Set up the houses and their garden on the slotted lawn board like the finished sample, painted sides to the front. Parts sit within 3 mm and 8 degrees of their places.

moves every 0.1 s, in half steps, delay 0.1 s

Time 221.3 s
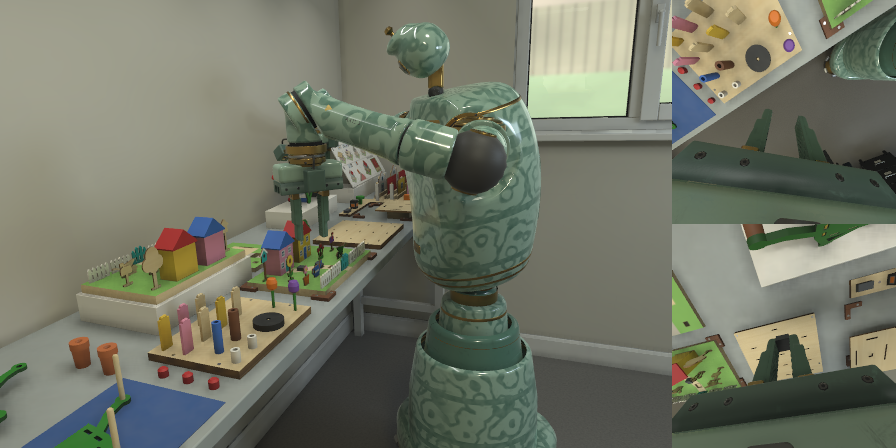C514 R491561641500600501542500591017e531527697 L489558458500600499593501537034e551524428

R505530389
R505530389
R507530388
R507530388e413528410
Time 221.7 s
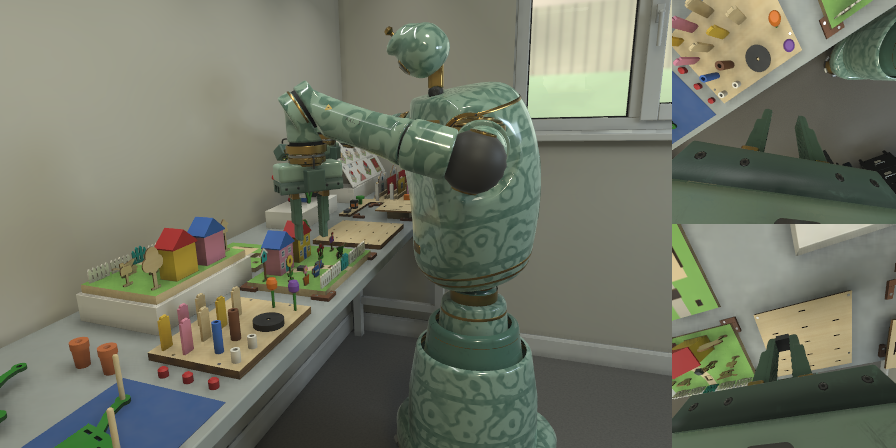C514 R492568617500600500541500591017e510533684 L489558458500600499593501537034e551524428

R505530389e421528401
R505530389498498499500e431528396
R505530389e442526394
R505530389e451526391
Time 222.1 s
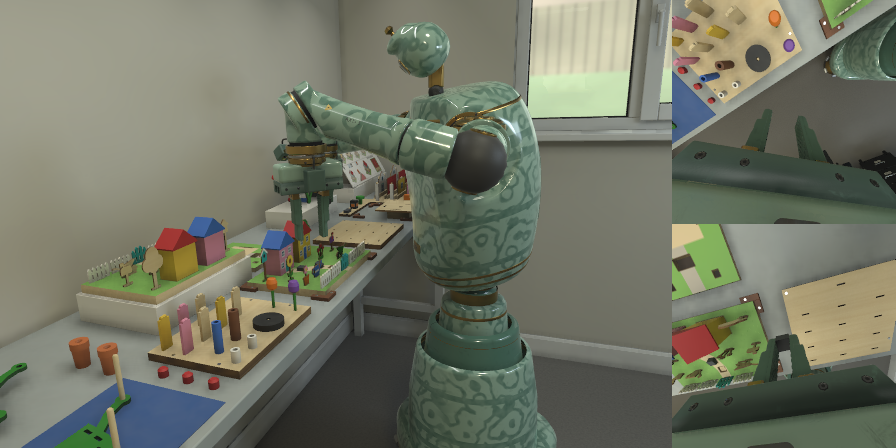C514 R493574594500600500541500591017e493538664 L489558458500600499593501537034e551524428

R508530389e463528390
R508532389
R505532389
R507530390497498500500
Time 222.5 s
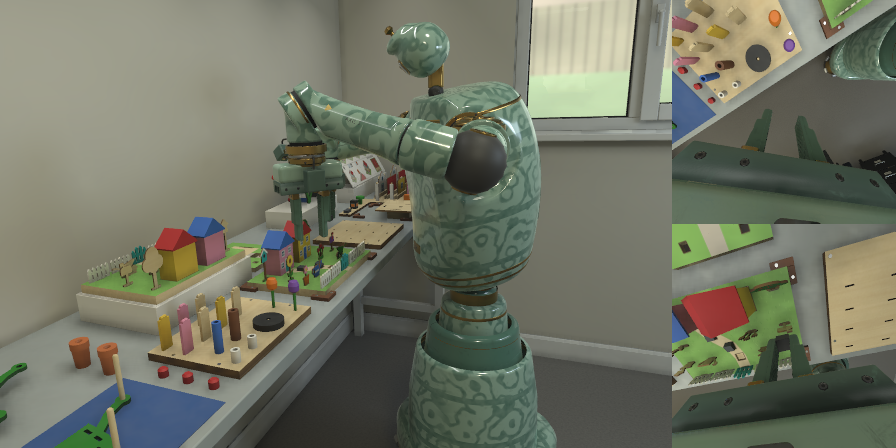C514 R495581571500600500541500591017e485543640 L489558458500600499593501537034e551523428

R507530390e503534392
R505532399e512538404
R505536416e517538420
R503540442e519538447
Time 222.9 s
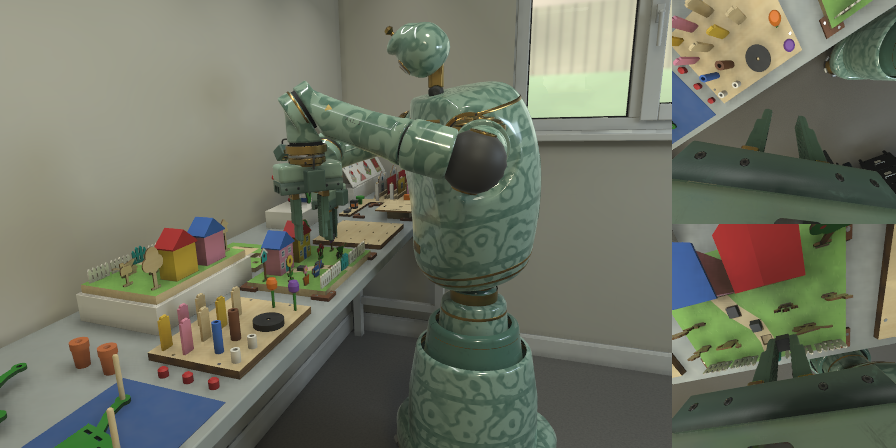C514 R496587548500600500540500592017e485548618 L489558458500600499593501537034e551523428

R503542470e520540473
R502538487
R502530497
R501520498
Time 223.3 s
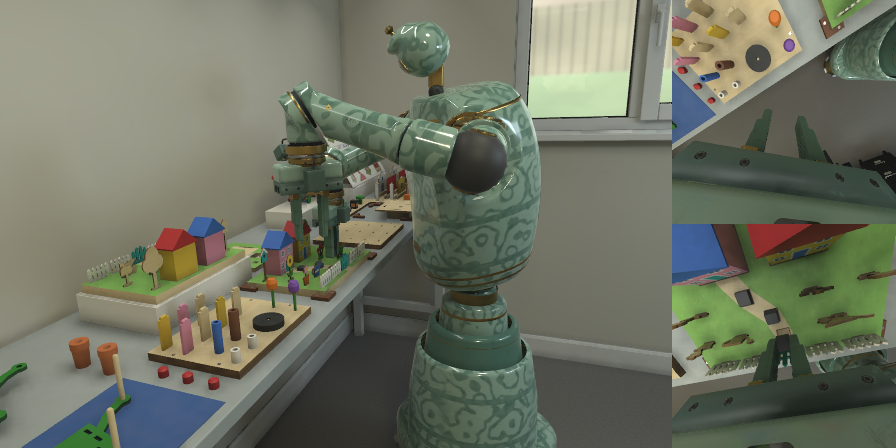C514 R496595540500600499540501592017e489556610 L489558458500600499593501537034e551523428

R500512500
hold
hold
hold
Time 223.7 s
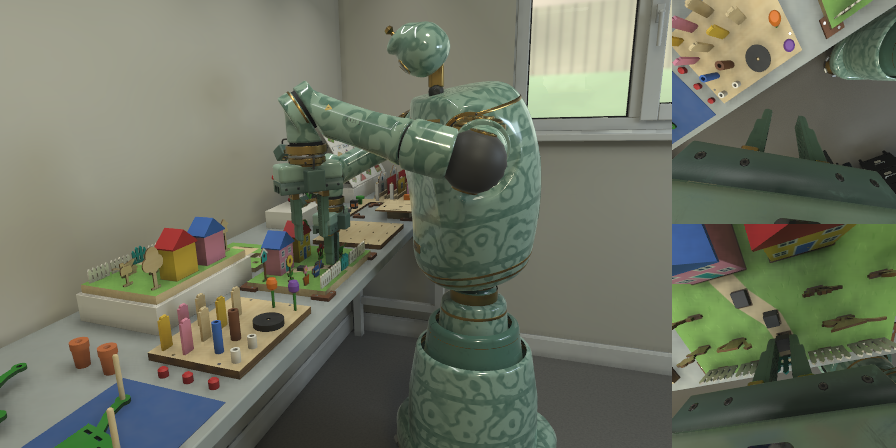C514 R496598540500600499540501592017e490558610 L489558458500600499593501537034e551523428

R502500501
R502504501
R502508501
R502510501
R502510501
R500508500
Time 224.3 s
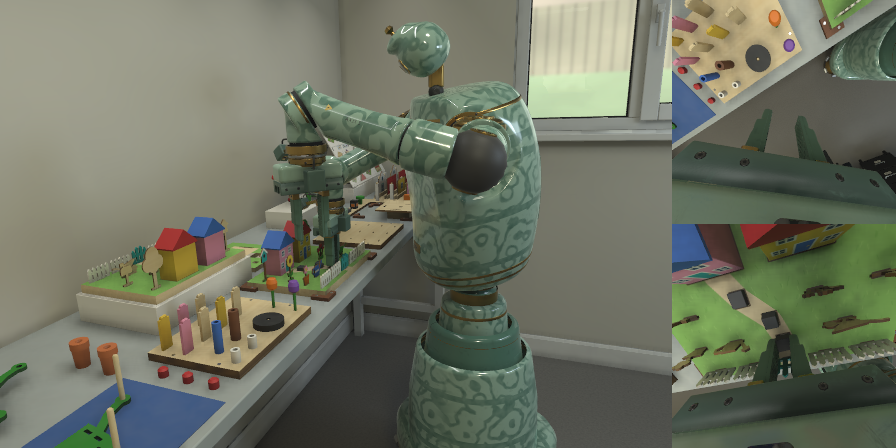C514 R496600540500600499540501592017e490560611 L489558458500600499593501537034e551523428

R500506500
R500506500
hold
hold
R502506501500498500500
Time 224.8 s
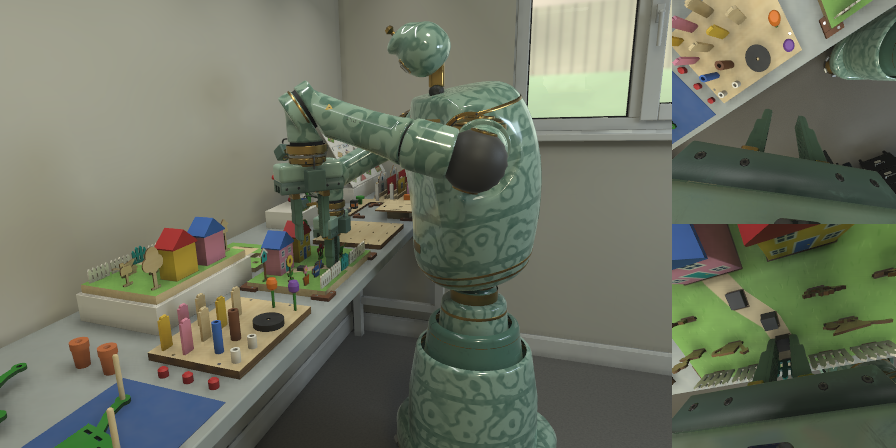C514 R496601540500600499540501592017e491560611 L489558458500600499593501537034e552523428

R503504500
R504504498
hold
R504502501
